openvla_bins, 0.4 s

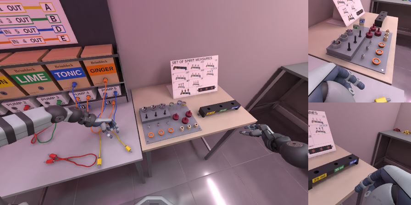R 416 126 517, -36 17 92, 82 -41 40, 16, tips 13 19 105, 13 60 105, 6 36 62, -9 34 56. L -206 161 580, 51 85 10, -52 40 -76, 17, tips 13 -18 104, 13 -60 105, 5 -37 62, -8 -34 55. Base. Head 0 45. Camera 648, 0 -71 -71

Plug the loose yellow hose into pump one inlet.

128 128 128 128 128 128 53 128 128 128 128 128 128 128 128 128 128 128 128 130 167 159 131 145 144 53 128 128 128 128 128 128 128 128 128 128 128 128 128 128 128 128 128
